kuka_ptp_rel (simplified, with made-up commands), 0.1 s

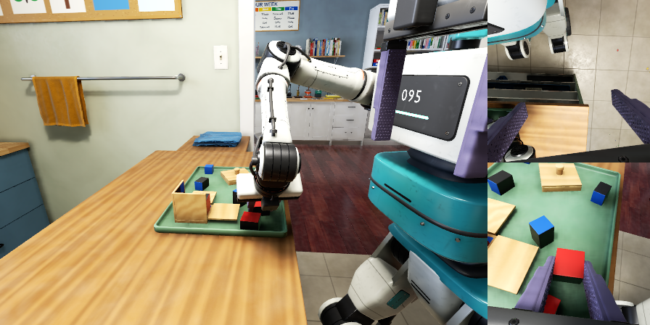R joints 106 -5 -124 89 106 -102 -6, 398 -131 28, -1 -71 -71, -100 1 0, 41. L joints 125 47 -75 124 -46 107 -93, 262 172 269, 0 0 -100, 0 100 0, 128. Torso joints 289. Base. Camera 493 442 350, -9 -94 -33, -100 10 -1

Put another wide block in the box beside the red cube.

R: PTP_REL {A1 1.24, A2 1.99, A3 1.32, A4 1.40, A5 0.27, A6 0.57, A7 -0.33}
R: GRIP(37.2)
L: PTP_REL {A1 -0.01, A2 -0.06, A3 -0.03, A4 -0.03, A5 -0.03, A6 -0.01, A7 0.01}
